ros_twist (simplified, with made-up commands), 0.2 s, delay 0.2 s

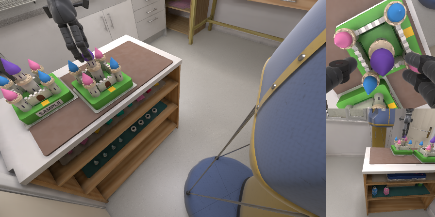R 781 -45 1015, -1 -1 -100, -70 72 0, 74, tips 0 -49 177, 15 48 178, -15 48 178. Camera 250 279 1305, 32 -52 -79, -89 -45 -6

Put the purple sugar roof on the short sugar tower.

twist: {linear: {x: -0.050, y: 0.001, z: 0.172}, angular: {x: 0.00, y: 0.00, z: 0.00}}
gripper: {position: 0.075}
thumb: {thumb_x: 0.000, thumb_y: 0.000, thumb_z: 0.000}
index: {index_x: 0.000, index_y: 0.000, index_z: 0.000}
middle: {middle_x: 0.000, middle_y: 0.000, middle_z: 0.000}
